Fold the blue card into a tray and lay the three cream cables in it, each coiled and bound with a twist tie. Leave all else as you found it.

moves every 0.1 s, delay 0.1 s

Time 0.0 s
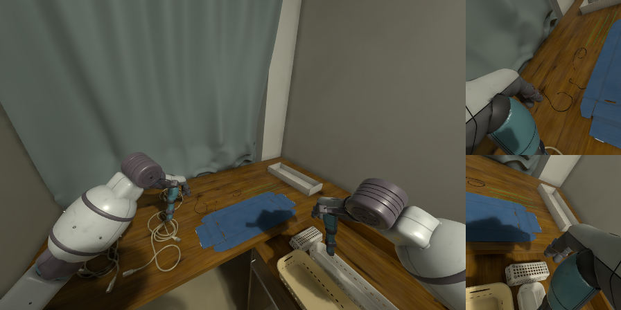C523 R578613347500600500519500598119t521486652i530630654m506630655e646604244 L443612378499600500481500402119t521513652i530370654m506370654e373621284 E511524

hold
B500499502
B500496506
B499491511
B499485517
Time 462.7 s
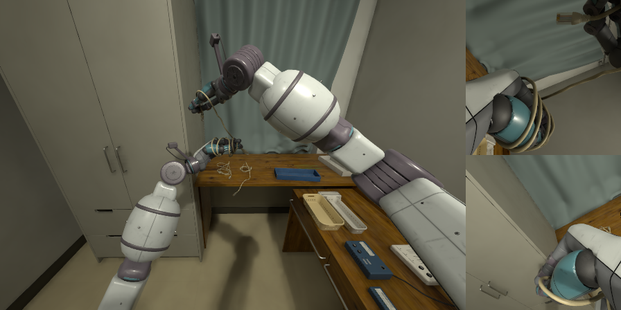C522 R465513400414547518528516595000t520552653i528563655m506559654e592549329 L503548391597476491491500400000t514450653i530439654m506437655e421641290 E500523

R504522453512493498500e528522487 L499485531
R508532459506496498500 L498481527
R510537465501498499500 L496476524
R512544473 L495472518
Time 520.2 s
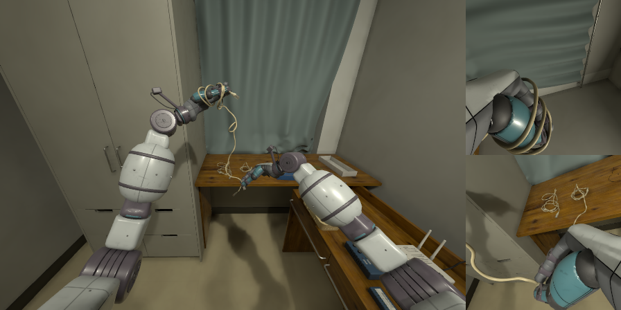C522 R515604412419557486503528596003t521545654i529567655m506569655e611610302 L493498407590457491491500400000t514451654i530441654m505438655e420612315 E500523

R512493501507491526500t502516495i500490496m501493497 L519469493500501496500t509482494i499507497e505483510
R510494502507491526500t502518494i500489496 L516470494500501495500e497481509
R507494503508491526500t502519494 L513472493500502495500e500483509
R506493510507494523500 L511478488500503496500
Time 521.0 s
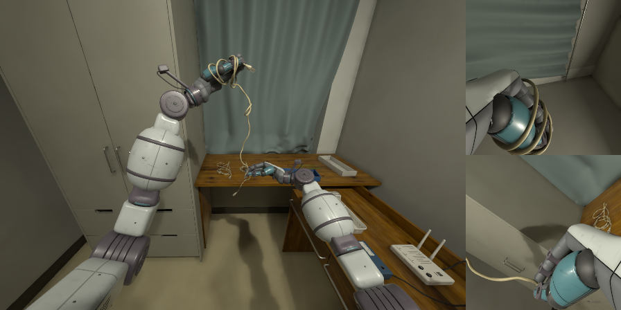C522 R521594422402506479479502598002t522546654i530567655m506569655e594626298 L504480394585450483482503402000t514453654i530442653m506439654e424604321 E500523

R500472552501513498500 L498521450505510504500t509476493i499509496m501506497
R499465552500512494500 L499529451505510506500t510473491i499511495
R498459549500509491500e496451535 L502535454505510507500t510470489i498513494m501508495
R498451544501507487500e498440536 L504541459505510508500t510467487i498515493m501509495
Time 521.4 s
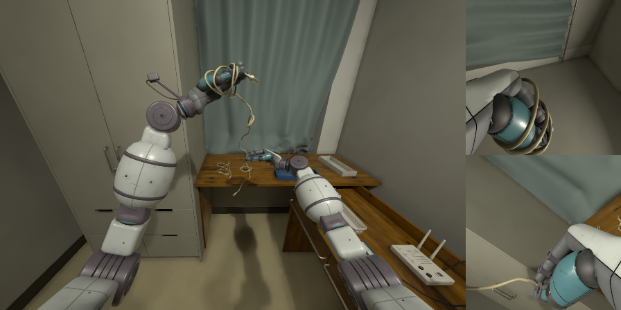C522 R521583441401508492492500600002t522546654i530567655m506569655e588615310 L504488376585455471471507405000t514453654i530442653m506438655e419613315 E500523

R497446540501505484500e496432536 L506545464505509509500t510465486i496514493
R496440533501503482500e493425533 L507548469505507510500
R494439527500503481500 L508552474504504511500i497516492
R492434520500502479500 L509554480504502512500m500510495
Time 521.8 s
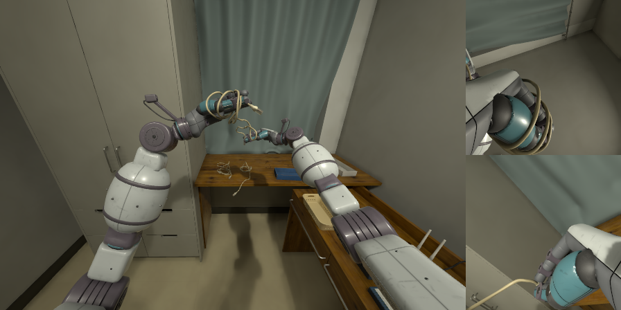C522 R520563457404527498498500600002t522546654i530567655m506569655e585588325 L506506359585467460460508409000t515451654i531442653m507438654e413623305 E500523

R491432513500502478500 L510555486504500512500
R491431505501501478500 L511556494503498512500
R490432499501501478500 L513556500502497511500
R490433491500501477500 L514555508502495510500
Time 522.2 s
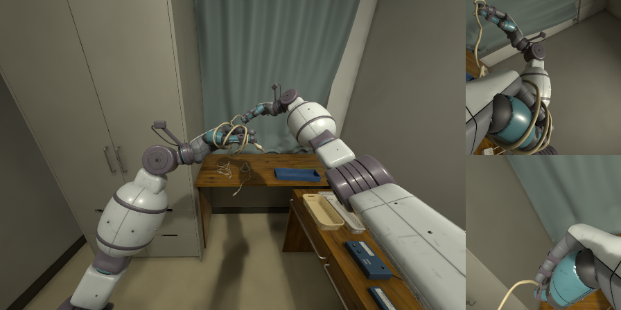C522 R517533463417556499499500600002t522546654i530566655m506569656e577554333 L511533353590485459459505409000t515451654i530442653m506438654e406631295 E500523

R488433484500501477500 L514554513501493509500
R487435479501501478500 L514553518501492509500
R488440478501500479500 L513549519501492507500
R493462485500500486500 L508531513501494505500
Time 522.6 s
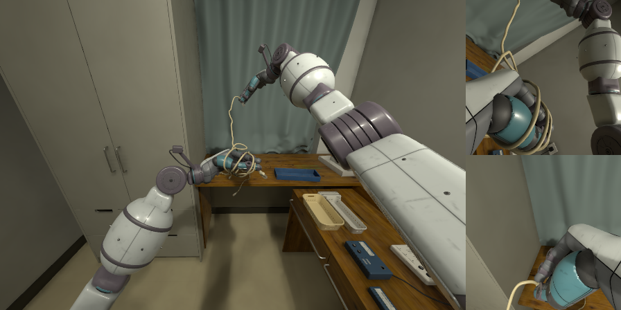C522 R513510458436576500500500600002t522545654i530566655m506569656e566524333 L517553359594496467467502406000t515451654i530442653m506438654e404637287 E500523

R497486494 L503512505500497502500
R501502502
L502500502t509472490i498513494m501508496
Lt508479493i499508496m500506497
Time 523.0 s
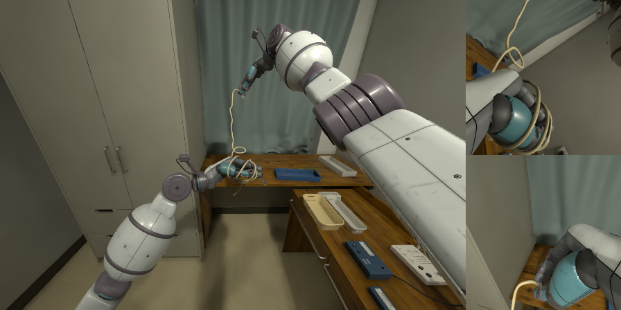C522 R512501454446584499500501600002t522545654i530566655m506569656e559512330 L519562362596500471471502404000t514451654i530442653m506438654e404639285 E500523

Lt508482495i500507497m500505498
hold
R498499498 L499499498
R499500499 L499499499
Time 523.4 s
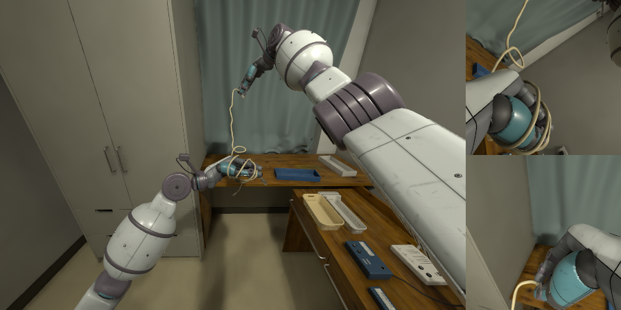C522 R511500454445584500500500600002t522545654i530566655m506569656e559511330 L519561362596500471471502404000t514451653i530441654m505437655e404638285 E500523

R500501501
hold
L500500499
hold
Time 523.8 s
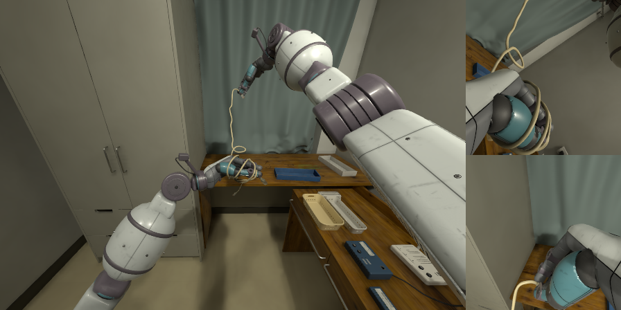C522 R511501454445584500500500600002t522545654i530566655m506569656e559512330 L518561362596500472472502404000t514451653i530441654m505437655e403638285 E500523

hold
hold
R496486481500500496500e518504500 L506511518499496498500
R492473461500500491500e530503498 L511521536499492497500
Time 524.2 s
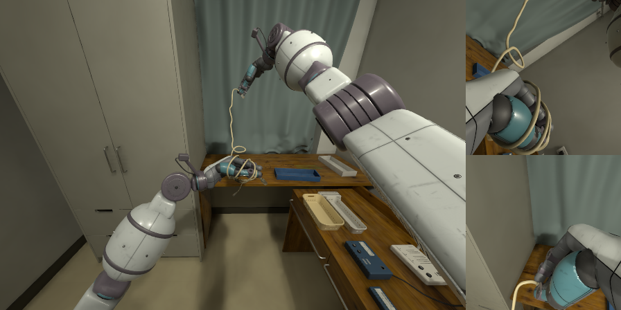C522 R511500453446584499500501600002t522546654i530566655m506569656e559512330 L519561362596499472472502404000t514451653i530441654m505437655e404638285 E500523

R490466447500500489500 L516526546498490496500t509480494i499509496m501506497
R490468443500500489500 L516523549498490495500t510477493i499511496m501507497
R490474440499500492500 L514519553498491493500t510474491i499513494m501508496
R490482438499499495500 L511513557498493492500t510472489i499515493m501509495
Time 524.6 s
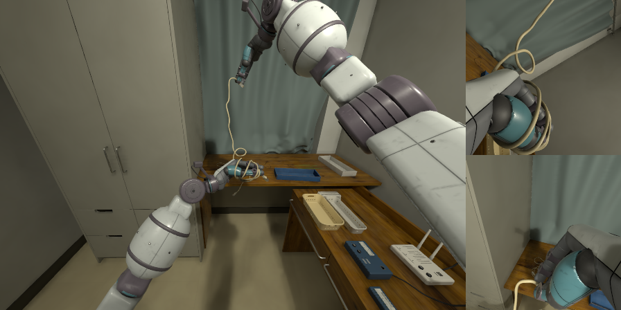C522 R507487432459591501501499600002t522546654i530566655m506569655e571512329 L524571382598493484484501401000t514450654i530441654m506437655e413642286 E500523

R493492437498499497500e532509495 L510506559498495492500t511469487i499517492m501510495e530491521
R496500436e534512495 L509498559499498492500t511467487i498518492m501511495e515477531
R498509436e534518495 L506488557499500492500e506467538
R498518437e532524496 L502481555499501494500e515466538
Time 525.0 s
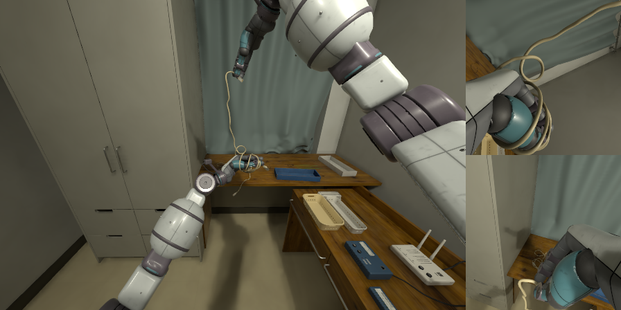C522 R505485406463593502501499600002t522546654i530567655m506568655e585516327 L528571406597481488488501401000t514451654i531441654m506437655e424638294 E500523

R499528441498497503500e533534496 L500474551500502497500t510466486e524466537
R501535446498495507500e535543495 L499467547501503499500e524461537
R505545455497492512500 L498463542500502501500e514457536
R508550463496489517500e541568487 L497459535500501503500
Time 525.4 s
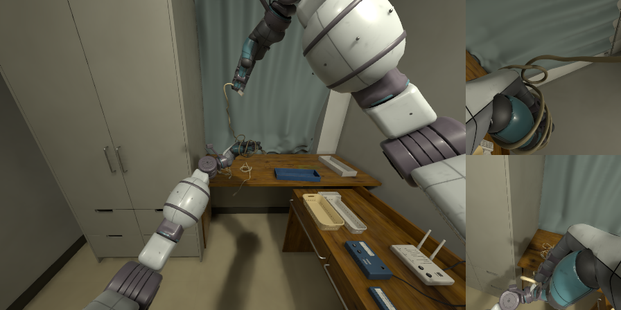C522 R504495385459591501498499600001t522546654i530567655m506568655e600530325 L528562424596477484484502401000t514451654i531442653m507437655e433623310 E500523

R509552473495487520500e542572481 L495458527500500505500
R508550481495487521500e535573477 L494458518500498505500t510469488i497515493m500510495
R507549488494487521500e526575476 L493461512500497504500t510468487
R507549495494488522500t501510497 L492461506500497503500t510470488i497514493m500509495
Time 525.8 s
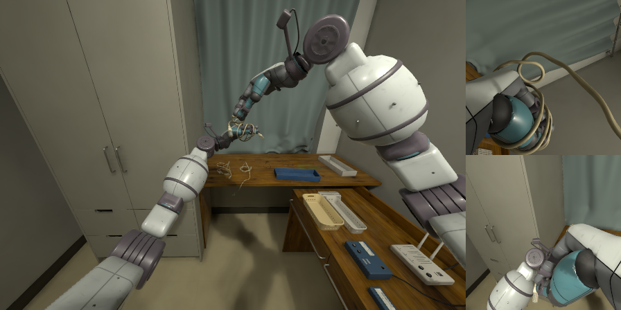C522 R506518371435575487481500598000t521554652i530564654m506563653e615558318 L526544436597483484484501401000t514451654i531442653m506438655e433606322 E500523

R508550502493489523500t502511496i499490496 L492462503500496503500t509474491i498511495m501508496
R509550508492492524500m500497499 L492461497500496502500t508481494i498506497m501505497
R509551513492494524500 L492460491500497502500t508482495i497505498m501505498
R509553520491497525500 L491461484500497501500t508482494i498507497
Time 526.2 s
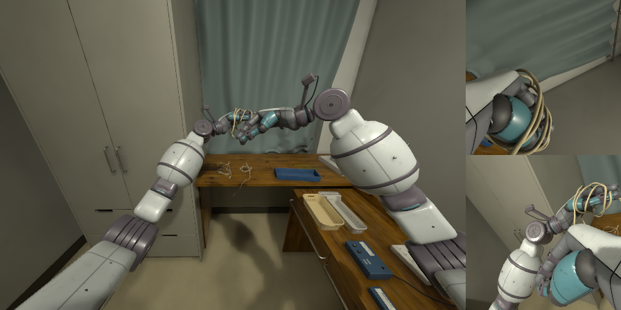C522 R508535371420554473468500595000t520553652i530565654m506563653e621589306 L523529437598485488488501401000t515450654i531442653m506437655e429595326 E500523

R506539519493499519500 L493470484500498500500t508483495e488493500
R503519511t502505498i500493498m500499500 L496486491e496499499
R501502503499500503500t501498500i501498500m500502501 Lt508480493i499509496m500507497
R501501501t501497500i501499500 Lt509477492i499511495m500508496
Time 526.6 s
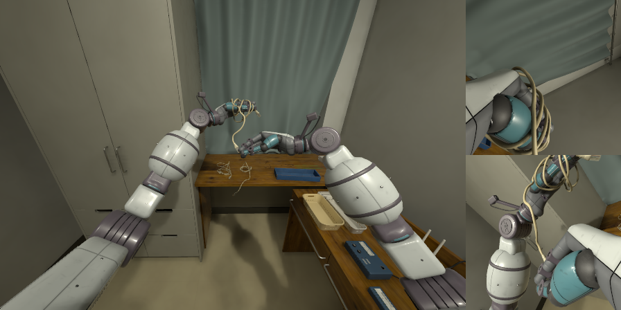C522 R510549377410530467466500594000t520553652i529565654m506562653e618609297 L521517432599486491491500400000t514450654i530442654m506437655e423592326 E500523

Lt509474491i498513495m501509496
Lt510471489i498514494
R500500500t501501500 L500500500t510468487i498516492m501510495
R500501500t501507498i500495498m500498499 Lt511466486i501518491m501510494
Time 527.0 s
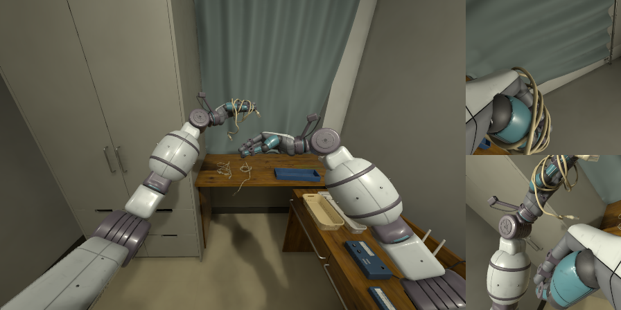C522 R511549377410529467466500594000t520550652i531565655m506564654e618610297 L521518432599486491491500400000t513451654i528441654m506438655e424592326 E500523

R502510510498500504500t502513496i499491497m500496498 L498493492i501518492
R505522524496500510500t502510497i499493497m500497498 L496483480m502511495
R507531532495500514500t501501500i499499500m501500500 L495477473
R507532535495500515500t501498501i500500499m500501501 L494476471
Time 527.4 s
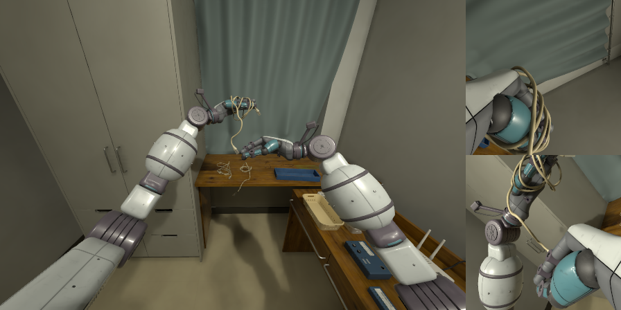C522 R512555383408519466465501594000t520552652i530564654m506563653e615614296 L520513427599486491491500400000t514451653i530441654m506437655e421592326 E500523

R507526543496501512500t501499500i501500500 L494479463500500500500t510470489i499515493m500509495
R506520554497501507500i500499500 L493485453t509477493i499510496m500507497
R504510543499500503500i500499500 L495492461t509480494i500509496m500506497
R500504520 L497497482t510477493i501511496m501507497
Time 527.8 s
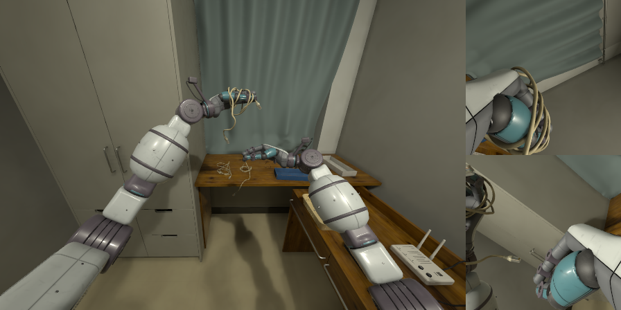C522 R515564403406504466466500594000t520550652i531565655m506564654e603621298 L517505411599486492492500400000t513451654i529441654m505437655e412593323 E500523

R500501504500501500500 L500500497t510475491i499512495m501508496
Lt509478493i499510496m501507497
Rt501501500 Lt509482495i500508497m501506498
Ri499499499
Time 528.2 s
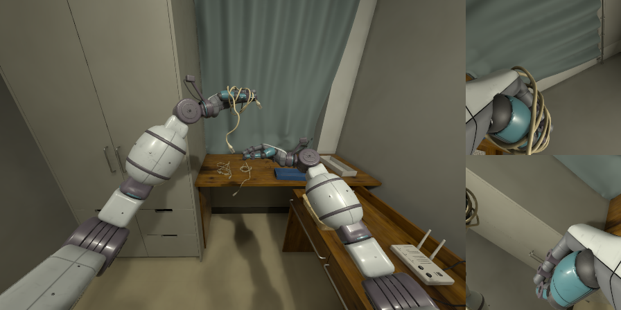C522 R515565405406503466466500594000t520550652i531564655m506564654e600620301 L517505408599486491491500400000t514451654i530441654m506437655e410594322 E500523

R499500500 Li499507497
R501501501i499498500 L499501502
Ri500498500 L501501502
hold
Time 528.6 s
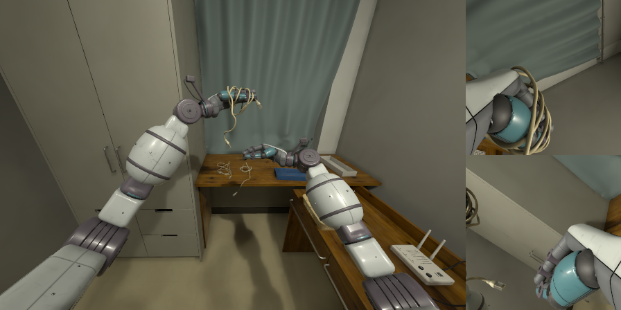C522 R516565405406504466466500594000t520550652i530565655m506564654e600620301 L517505409599486491491500400000t514451654i530441653m506438655e410594322 E500523

Rt501502500
Rt502502500i500498499
hold
L499500500
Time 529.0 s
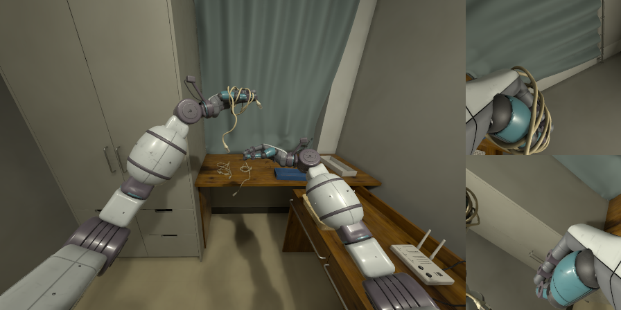C522 R516565405406504466466500594000t520550652i530564655m506564654e600620301 L517505409599486491491500400000t514451654i530441653m506438655e411594322 E500523

R500500501
hold
hold
hold
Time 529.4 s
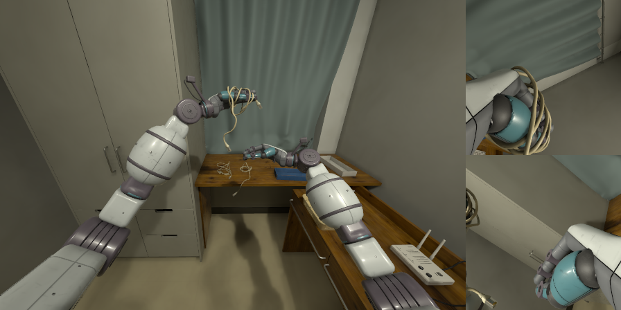C522 R516565405406504466466500594000t520550652i530564655m506564654e600619301 L517506409599486491491500400000t514451654i530441653m506438655e410594322 E500523

hold
hold
hold
hold
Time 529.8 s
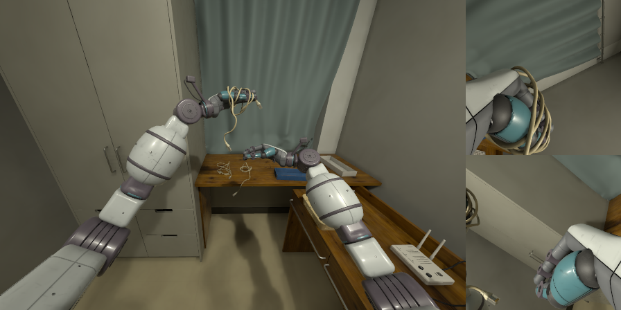C522 R516565405406504466466500594000t520550652i530564655m506564654e600619301 L517506409599486491491500400000t514451654i530441653m506438655e411594322 E500523

hold
hold
hold
hold
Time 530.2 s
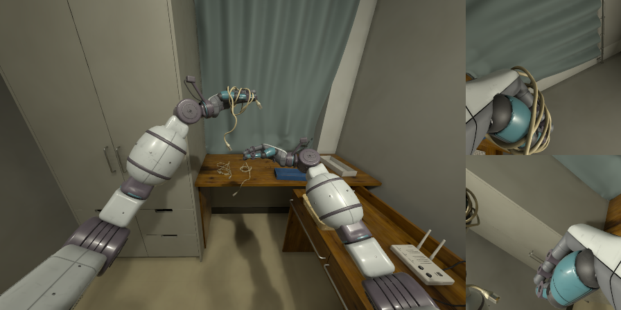C522 R516565405406504466466500594000t520550652i530564655m506564654e600619301 L517506409599486491491500400000t514451654i530441653m506438655e410594322 E500523

hold
R501498500501501497500t501500500i499500500m500502500
R502495500501503495500t501492501i500508501m500509501
R502493501502504494500t501483501i500518501m500515500
R502494501502503493500t501480500i500521500m500515499
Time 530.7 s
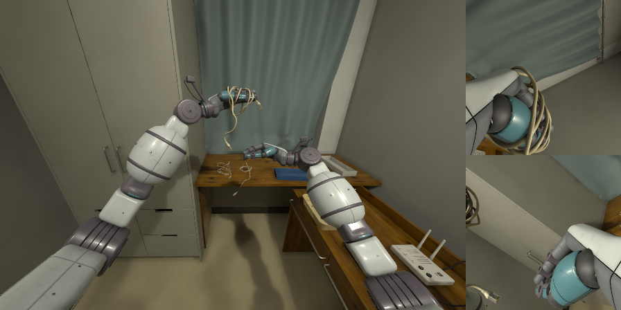C522 R516564405406507468468501595000t520549653i530566655m506566654e602618301 L517506409599486491491500400000t514451654i530441654m506438655e411594322 E500523

R502494501502503493500t500486500i500515499m500515500
R502495501502503493500
R502495501502504493500
R501494501502504493500
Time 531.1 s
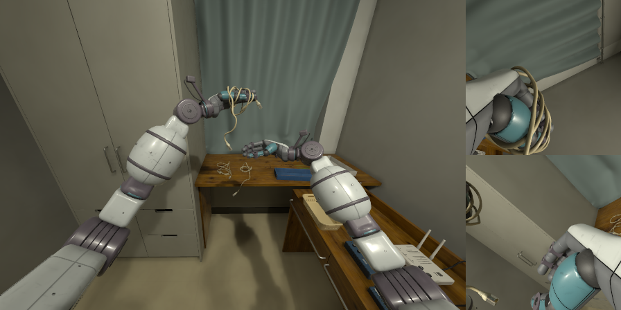C522 R517563406405516472472501596033t521531653i530585655m505583654e606614302 L517505409599486491491500400000t514451654i530441654m506438655e410594322 E500523

R501494501502503493500
R502495501502503494500
R502494501502504494500
R501495501502504493500
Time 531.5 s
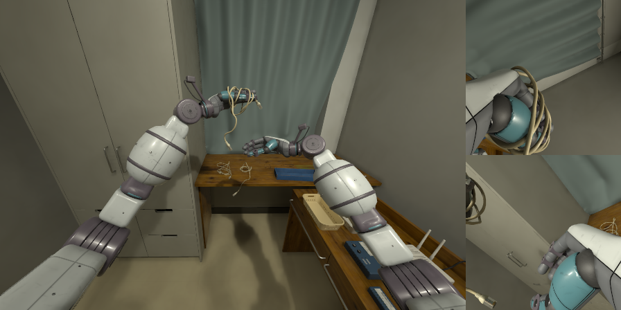C522 R518560407406527478477500597037t521529653i530586654m505586655e610609303 L517505409599486491491500400000t514451654i530441654m506438655e411594322 E500523

R501494501502503493500
R501494500502503494500
R501497500501502496500
hold
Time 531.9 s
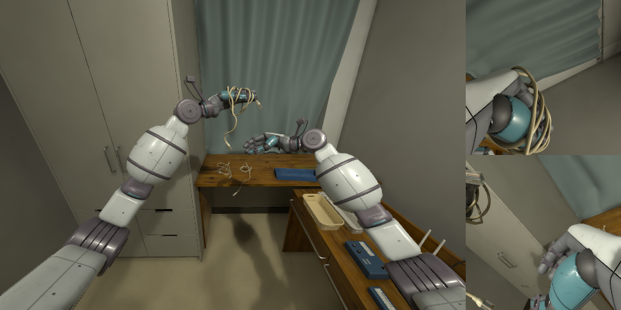C522 R518558408408536483482500598037t521529653i530586654m505586655e613605304 L517505409599486491491500400000t514451654i530441654m506438655e411594322 E500523

hold
hold
R494494495499500503500t500504500i500497500m500496500
R489488490499500505500t500503500i499500500m500499500
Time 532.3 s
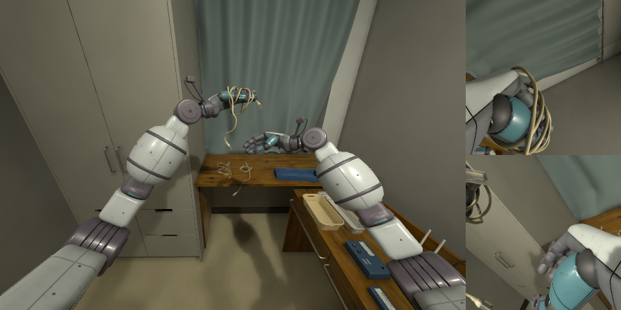C522 R518558408409537484483500598037t521529653i530586654m505586655e613604304 L517506409599486491491500400000t514451654i530441654m506438655e410594322 E500523

R487486487499500507500t501508499i500497500m500497499
R487486488499500507500t500502500m500498500e499505498
R487487488498500507500t500502500i500499500m500498500
R488485489499500507500t500507498i500495499m500496499
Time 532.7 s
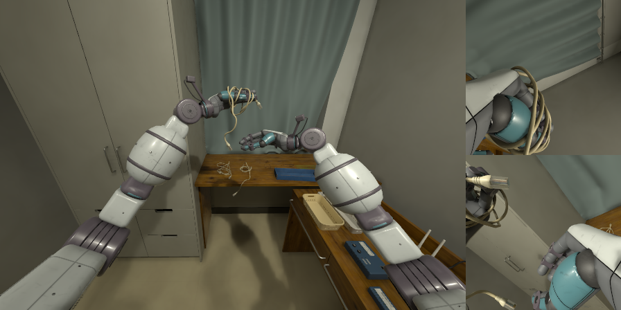C522 R513553403406529484483500599028t522535653i530584654m506583654e612606303 L517505409599486491491500400000t514451654i530441654m506438655e411594322 E500523

R488486488499500507500t500499500i500500501m500499500
R488487488499500507500i500499500
R487487488499500507500
R487488489499500507500m500501500
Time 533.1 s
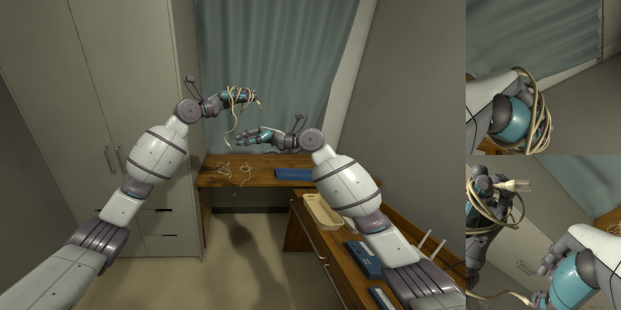C522 R508546398403520483483500599026t522536653i530582655m506581654e611609303 L517505409599486491491500400000t514451654i530441654m506438655e410594322 E500523

R487490490499499505500
R487493492499499504500
R486496494
R486499496499500502500
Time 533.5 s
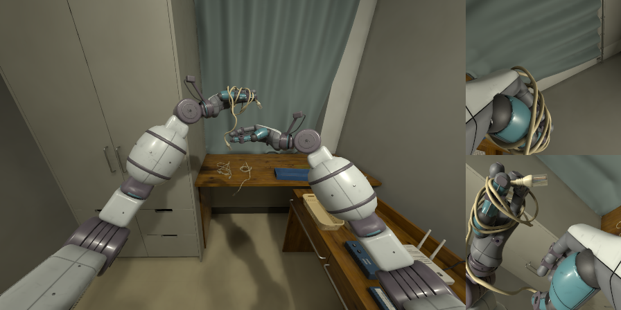C522 R502542394402511482482500598028t522534653i530582654m505582654e608611303 L517505409599486491491500400000t514451654i530441654m506438655e410594322 E500523

R486500497
R486501497
R491501498
hold
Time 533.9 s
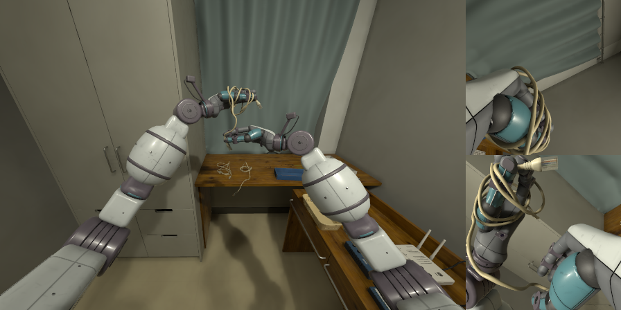C522 R496542392402510482482500598028t522534653i530582654m505582654e605612304 L517505409599486491491500400000t514451654i530441654m506438655e411594322 E500523

hold
hold
hold
hold
R500500501
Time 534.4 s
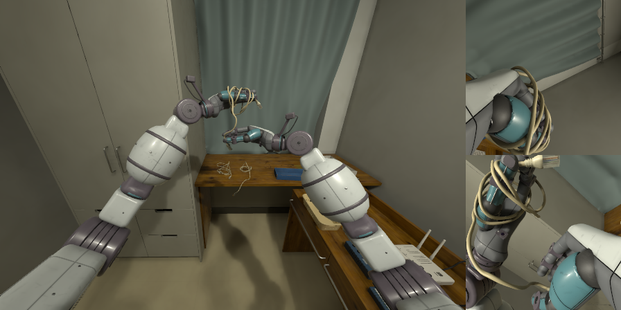C522 R496542392402510482482500598028t522534653i530582654m505582654e605612304 L517505409599486491491500400000t514451654i530441654m506438655e410594322 E500523

hold
hold
hold
R500501499501500497500t500503500i500498500m500497500
R501502499501500494500t500504500i500496500m500495500
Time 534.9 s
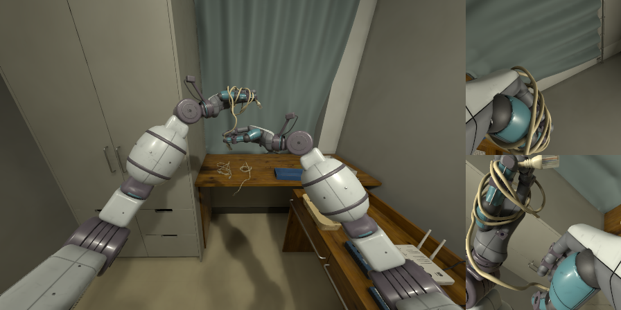C522 R496542393402510482482500598028t522534653i530582654m505582654e605612304 L517505409599486491491500400000t514451654i530441654m506438655e410594322 E500523

R501501499502500493500
R500501500502500493500t500503500i500496500m500495500
R500502500t500503500i500496500m500495500
R500500500500500498500t500503500i500496500m500495500
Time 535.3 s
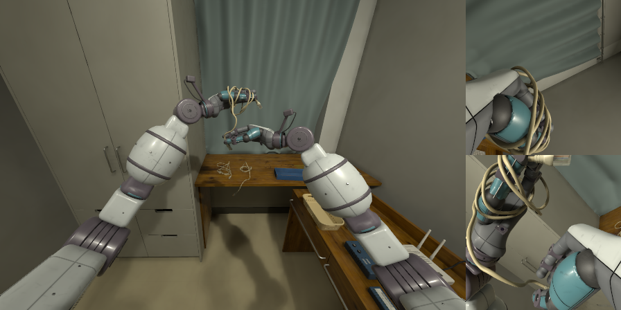C522 R496543392404520483482500598018t522538653i530577654m506576654e607609306 L517505409599486491491500400000t514451654i530441654m506438655e410594322 E500523

Rt500503500i500496500m500495500
Rt500503500i500496500m500495500
Rt499503500i500496500m500495500
Rt499503500i500496500m500495500
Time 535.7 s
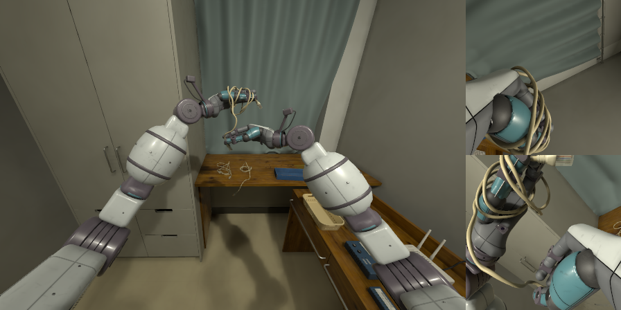C522 R496543392404521483482500598009t522542653i530572654m506570655e607608306 L517505409599486491491500400000t514451654i530441654m506438655e411594322 E500523

Rt500504500i500496500m500495500
Rt500504500i500496500m500495500
Rt500504500i500495500m500494500
Rt500505500i500495500m500499500
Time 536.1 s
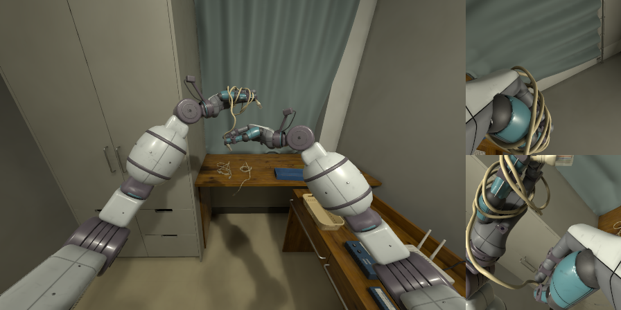C522 R496543392404521483482500598002t521545653i530568655m505565655e607608306 L517505409599486491491500400000t514451654i530441654m506438655e410594322 E500523

Rt500501500i500494500
Rt500503499m501498499
Rt501512496i500493497m501493497
Rt502522492i499488494m501490496
